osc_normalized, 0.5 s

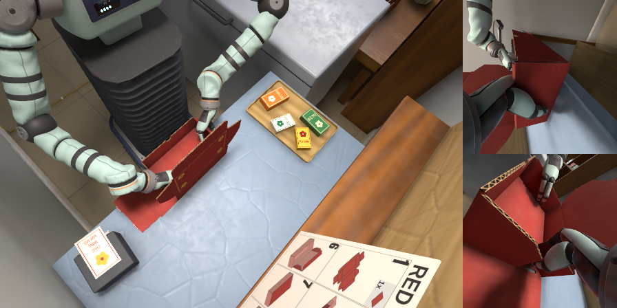R 490 -168 16, 26 4 -97, 23 97 10, 0, tips 11 32 105, 18 43 106, 3 42 106. L 441 31 22, 60 8 -80, -19 98 -5, 5, tips 8 -31 104, 17 -47 103, 4 -51 103. Base. Camera 727 -235 903, -22 30 -93, 65 75 9

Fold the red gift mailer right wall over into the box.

[0.000, -0.008, 0.080, 0.000, 0.000, 0.000, 0.68, 0.002, -0.089, 0.005, 0.002, 0.085, -0.001, -0.003, 0.081, 0.003, 0.003, -0.002, 0.004, 0.000, 0.000, 0.000, 1.00, 0.004, -0.028, -0.017, 0.000, 0.016, -0.006, 0.000, 0.014, -0.001, 0.000, 0.000, 0.000]
